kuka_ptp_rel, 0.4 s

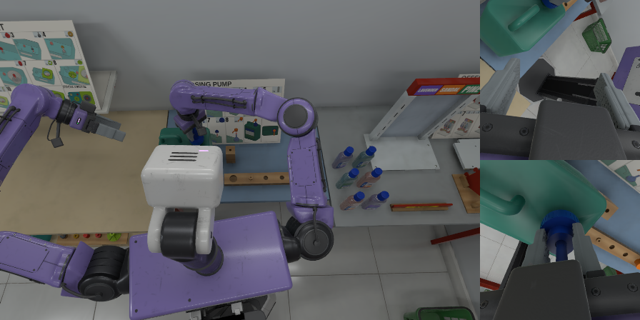R joints 119 9 65 82 -31 -92 56, 506 16 274, 0 0 -100, 55 -84 0, 31. L joints 146 60 40 94 12 -98 -4, 470 232 409, -14 -73 -67, -75 -36 55, 94. Torso joints 799. Base. Camera -22 -57 1096, 43 -8 -90, -18 -98 0

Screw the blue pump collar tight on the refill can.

R: PTP_REL {A1 7.54, A2 -4.57, A3 -9.70, A4 0.35, A5 8.36, A6 8.08, A7 37.36}
R: GRIP(0.5)
L: PTP_REL {A1 0.02, A2 0.03, A3 -0.01, A4 -0.12, A5 0.11, A6 -0.18, A7 0.03}
SET_base({forward 0.1, left 0.0, turn_left -0.05})
